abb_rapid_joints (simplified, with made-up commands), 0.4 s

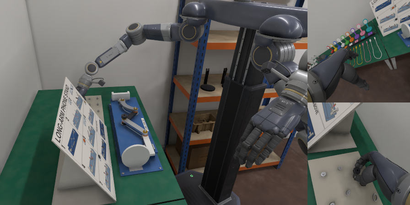R joints 52 77 -118 54 -56 28 138, 605 -355 24, 0 0 -100, 91 42 0, 22, tips 15 27 124, 24 64 125, 7 64 125, -9 40 61, -21 39 55. L joints 91 49 -41 123 65 -110 -1, 337 397 279, 0 0 -100, -100 0 0, 96, tips 15 12 123, 21 -106 124, 4 -106 125, -13 -107 122, -28 -104 102. Torso joints 619. Base. Camera 781 628 613, -47 -75 -47, -87 50 6
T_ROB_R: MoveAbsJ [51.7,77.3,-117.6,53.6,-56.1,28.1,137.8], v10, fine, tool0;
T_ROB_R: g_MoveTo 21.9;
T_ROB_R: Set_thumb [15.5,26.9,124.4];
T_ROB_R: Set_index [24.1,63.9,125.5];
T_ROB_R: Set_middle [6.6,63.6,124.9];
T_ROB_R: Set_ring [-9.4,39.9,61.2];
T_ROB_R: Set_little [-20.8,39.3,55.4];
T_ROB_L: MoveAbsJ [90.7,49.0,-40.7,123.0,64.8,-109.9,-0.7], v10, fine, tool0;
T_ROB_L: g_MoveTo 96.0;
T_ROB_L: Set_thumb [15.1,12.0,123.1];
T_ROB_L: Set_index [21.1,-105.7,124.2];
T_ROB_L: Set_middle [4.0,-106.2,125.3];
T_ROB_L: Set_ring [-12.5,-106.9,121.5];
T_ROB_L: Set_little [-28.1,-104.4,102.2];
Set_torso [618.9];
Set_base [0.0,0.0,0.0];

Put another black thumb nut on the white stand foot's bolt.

T_ROB_R: MoveAbsJ [52.4,79.1,-116.9,55.1,-55.7,29.8,137.2], v40, fine, tool0;
T_ROB_R: g_MoveTo 6.9;
T_ROB_R: Set_thumb [16.2,34.4,122.6];
T_ROB_R: Set_index [23.1,59.9,124.5];
T_ROB_R: Set_middle [6.4,60.3,123.5];
T_ROB_R: Set_ring [-10.4,40.9,57.6];
T_ROB_R: Set_little [-21.1,40.3,52.8];
Set_base [0.2,-0.1,0.0];
